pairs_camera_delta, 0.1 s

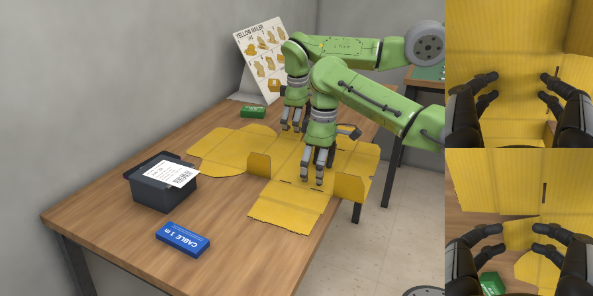R 236 -68 1090, 11 81 57, -50 54 -68, 43, tips 18 -31 132, 18 28 131, -18 28 131, -18 -30 131. L 247 59 891, 4 87 49, -50 44 -74, 69, tips 18 43 146, 18 -42 145, -18 -44 145, -18 43 145. Base. Camera 512, -5 -87 -48

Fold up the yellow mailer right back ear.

R: position x=-9 y=-1 z=-15 rotation rx=+4.9 ry=+1.3 rz=-2.8 grip=-15 thumb thumb_x=+0 thumb_y=+9 thumb_z=-3 index index_x=+0 index_y=+0 index_z=+0 middle middle_x=+0 middle_y=+0 middle_z=+0 ring ring_x=+0 ring_y=+5 ring_z=-2 | L: position x=+2 y=+15 z=+5 rotation rx=-0.5 ry=+0.4 rz=-0.5 grip=+7 thumb thumb_x=+0 thumb_y=+0 thumb_z=+0 index index_x=+0 index_y=-7 index_z=+2 middle middle_x=+0 middle_y=-2 middle_z=+1 ring ring_x=+0 ring_y=-1 ring_z=+1 | base forward=+0 left=+0 turn_left=+0.0
